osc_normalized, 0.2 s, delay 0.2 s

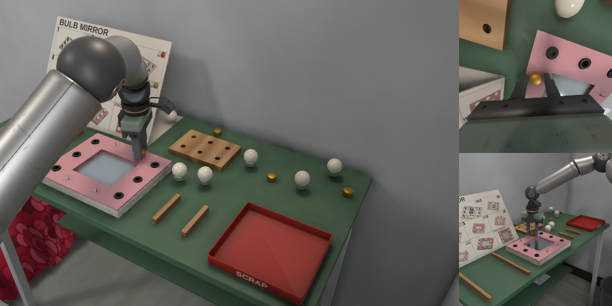R 619 95 46, 0 0 -100, -93 -38 0, 35. Base. Camera -82 -535 702, 72 37 -58, 48 -88 3

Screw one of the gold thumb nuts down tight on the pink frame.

[0.000, -0.003, -0.005, -0.001, 0.001, 0.007, 0.78, 0.000, 0.000, 0.000]
